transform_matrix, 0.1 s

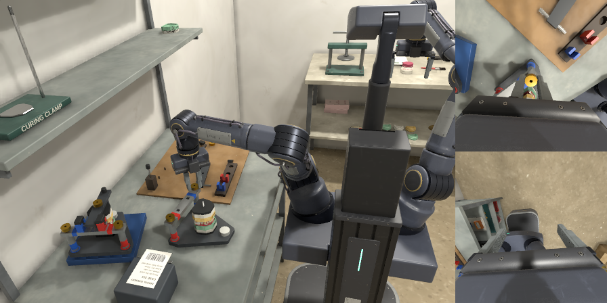R 417 -153 311, 0 0 -100, 0 -100 0, 110. L -121 520 116, 0 0 -100, 61 -79 0, 24. Base. Camera -953 124 799, 81 26 -53, 27 -96 -7
right matrix: 1.000 0.000 -0.002 0.417 0.000 -1.000 0.000 -0.153 -0.002 0.000 -1.000 0.311; gripper: 0.110
left matrix: 0.794 0.609 0.001 -0.121 0.609 -0.794 -0.001 0.520 0.000 0.001 -1.000 0.116; gripper: 0.024
base: 0.000 0.000 0.000

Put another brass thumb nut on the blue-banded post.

right matrix: 1.000 0.000 -0.001 0.417 0.000 -1.000 0.000 -0.153 -0.001 0.000 -1.000 0.311
left matrix: 0.986 0.165 0.000 -0.122 0.165 -0.986 -0.001 0.520 0.000 0.001 -1.000 0.114; gripper: 0.020
